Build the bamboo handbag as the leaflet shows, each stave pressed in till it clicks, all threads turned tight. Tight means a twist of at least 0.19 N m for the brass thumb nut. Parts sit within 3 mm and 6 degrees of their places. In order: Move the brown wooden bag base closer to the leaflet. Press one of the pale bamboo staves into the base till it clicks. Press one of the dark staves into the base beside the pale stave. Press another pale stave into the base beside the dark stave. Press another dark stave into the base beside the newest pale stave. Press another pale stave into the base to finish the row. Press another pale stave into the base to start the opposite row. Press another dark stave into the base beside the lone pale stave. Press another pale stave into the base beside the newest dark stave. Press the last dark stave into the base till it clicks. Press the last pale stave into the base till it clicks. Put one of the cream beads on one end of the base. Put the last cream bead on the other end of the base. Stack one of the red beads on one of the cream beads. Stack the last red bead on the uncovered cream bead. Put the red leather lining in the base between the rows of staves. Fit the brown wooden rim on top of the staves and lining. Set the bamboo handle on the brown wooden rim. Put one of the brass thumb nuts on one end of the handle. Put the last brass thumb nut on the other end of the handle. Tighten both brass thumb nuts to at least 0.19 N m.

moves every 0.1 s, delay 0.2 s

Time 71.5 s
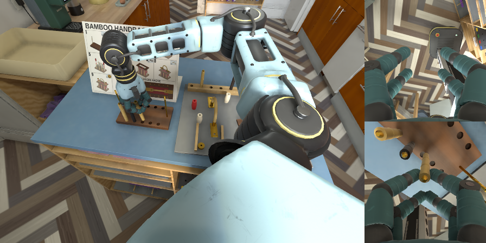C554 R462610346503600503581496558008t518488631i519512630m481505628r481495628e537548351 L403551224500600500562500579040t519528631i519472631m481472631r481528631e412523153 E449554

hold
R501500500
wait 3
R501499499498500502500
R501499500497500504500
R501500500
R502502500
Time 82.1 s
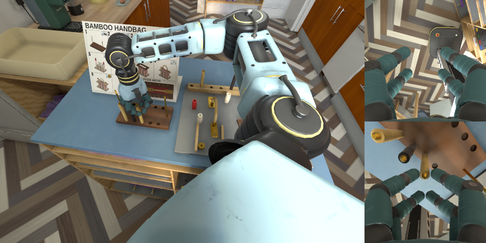C555 R462613346500600500582500558014t519485630i519515631m481508629r481491629e539549351 L403550224500600500562500579040t519528631i519472631m481472631r481528631e413523153 E449554

R573491535499524499500
R577495538499526499500
R578496538500526499500m500502500
R577495537500526499500r500499500
R577495536500526499500
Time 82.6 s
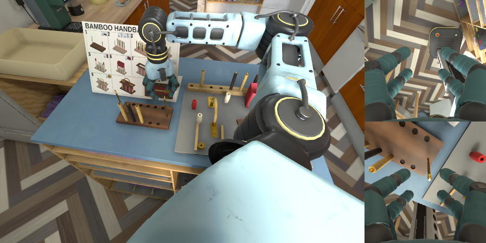C554 R486602359499600500595501532039t519472631i519528631m481527631r481473631e562549346 L403550224500600500562500579040t519528631i519472631m481472631r481528631e412523153 E449554

R577495536500526499500
R578495536500526498500e531509472 Le500499501
R578495537500526498500
R578495537500526499500
R577498536500526499500
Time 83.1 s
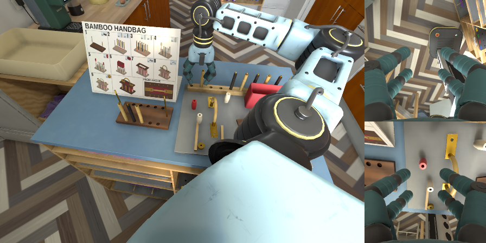C554 R519600376499600499600501494039t519472631i519528631m481528631r481472631e582552333 L403550224500600500562500579040t519528631i519472631m481472631r481528631e412523153 E449554

R571507533500527499500
R561517528500527499500e505504493
R541523518501523499500
R522523509501516499500
R508516502501509498500
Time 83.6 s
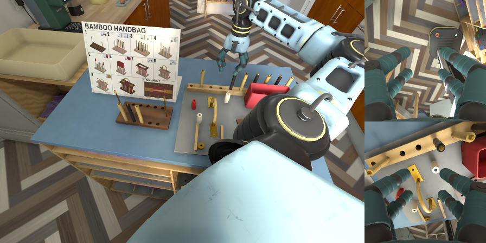C554 R550601392499600498589500455039t519472631i519528631m481528631r481472631e588554327 L403550224500600500562500579040t519528631i519472631m481472631r481528631e412523153 E449554

hold
hold
hold
hold
hold
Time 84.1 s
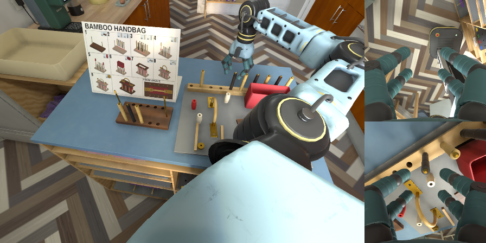C554 R555608394500600499582499442039t519472631i519528631m481528631r481472631e589555326 L403551224500600500562500579040t519528631i519472631m481472631r481528631e412523153 E449554

hold
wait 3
R499512497501500501500t500511500i500488500m500488500r500512500
R499523497
R500522497t500511500i500488500m500488500r500512500
R501511498501500500500t500503500i500497500m500497500r500503500
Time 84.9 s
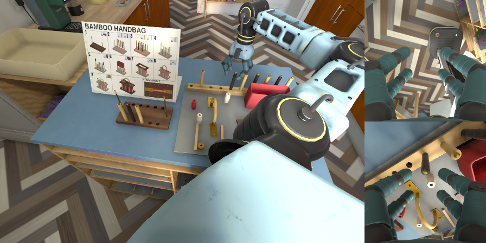C554 R555610394500600499582500442029t519478631i519523631m481523631r481477631e589555326 L403550224500600500562500579040t519528631i519472631m481472631r481528631e412523153 E449554

Rt500504499i500494498m500494498r500506498
R500500498t500504500i500495500m500495500r500505500
hold
Rt500499501i500501501m500501501r500499501
R500499499t500502499i500496498m500498499r500502499
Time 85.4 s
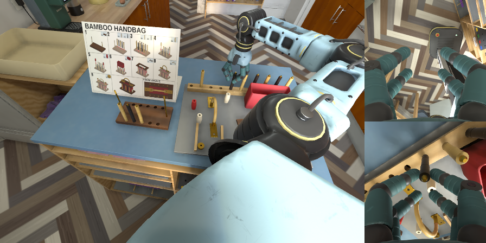C554 R555615394499600500582501442011t519486631i519513631m481512630r481488630e590555325 L403550224500600500562500579040t519528631i519472631m481472631r481528631e412523153 E449554

Rt500504498i500493496m500495497r500505497
Ri500493497
Rt500505498i500492497m500494498r500506498
hold
R500497498t500508498i500488496m500494498r500506498
